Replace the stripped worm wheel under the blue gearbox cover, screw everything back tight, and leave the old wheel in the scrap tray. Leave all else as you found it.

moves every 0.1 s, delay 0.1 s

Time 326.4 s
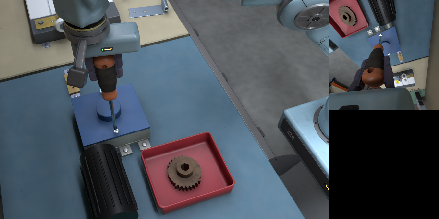C552 R473617358500600500404500470033e554573364

R506500494500443499500
R507500496501444500500
R508500498501444500500
R508499499500444500500
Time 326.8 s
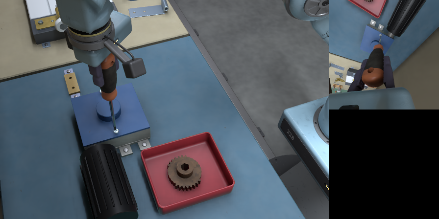C552 R475617355500600500460500408033e556571368

R508500501500444500500
R508500503500445500500
R507499504500446500500
R506500505501446500500
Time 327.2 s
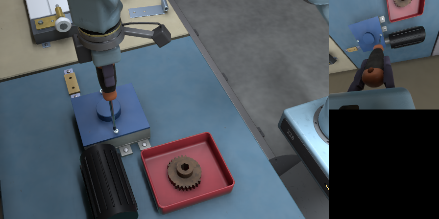C552 R479617356500600500542500409033e559567373

R505499506501447500500
R503500507500448500500
R501500508500449500500
R501500507500449500500
